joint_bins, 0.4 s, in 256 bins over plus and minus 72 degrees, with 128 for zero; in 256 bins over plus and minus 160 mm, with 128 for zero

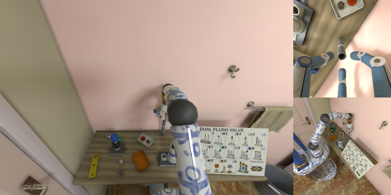R joints -10 38 -15 75 10 65 -6, 619 7 197, 6 -1 -100, 100 0 6, 41, tips 0 -29 146, 25 14 146, -25 15 146. Torso joints 532. Base. Camera 29 150 776, 83 -1 -55, -2 -100 0

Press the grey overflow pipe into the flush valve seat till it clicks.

129 132 129 133 129 119 127 75 128 128 128 128 128 128 128 128 128 128 128 128 128
